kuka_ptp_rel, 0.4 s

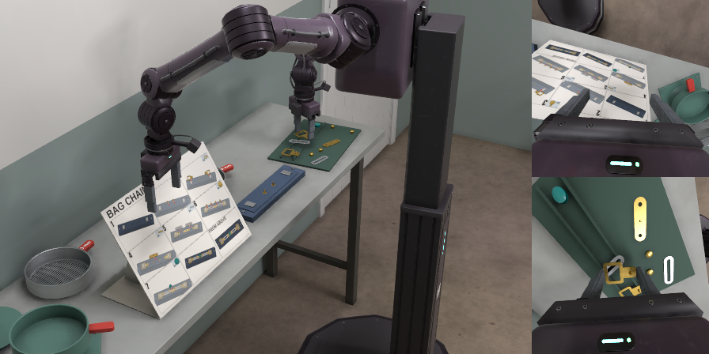R joints 22 60 -54 81 -58 -23 35, 382 -389 62, 0 0 -100, -86 51 0, 57. L joints -44 119 12 97 -52 17 117, 434 462 288, 0 0 -100, 0 100 0, 110. Torso joints 915. Base. Camera -409 1855 1259, 33 -80 -50, -93 -38 -2

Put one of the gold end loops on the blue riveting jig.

R: PTP_REL {A1 -2.32, A2 -4.23, A3 2.49, A4 4.83, A5 -2.25, A6 -6.99, A7 20.65}
R: GRIP(46.9)
